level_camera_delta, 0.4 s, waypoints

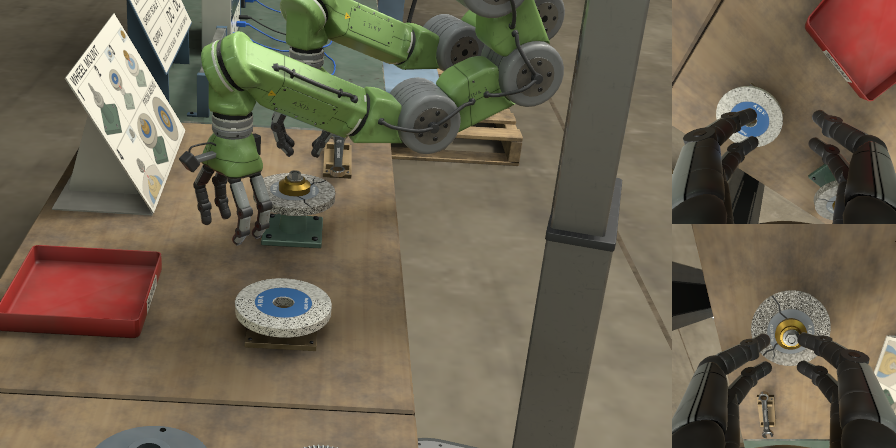R -18 714 1704, 1 100 0, -100 1 0, 30, tips 18 -22 147, 18 23 147, -18 23 147, -18 -23 147. L -119 724 1406, 0 100 0, -67 1 74, 62, tips 18 39 147, 18 -39 147, -18 -39 147, -18 39 147. Base. Camera 895, 3 45 89, 100 -6 0

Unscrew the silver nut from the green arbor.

R502499497501500500501i500500501m500500501r500500501 L502500497501500500501t500499500i500500500m500500500r500500500 B508495490
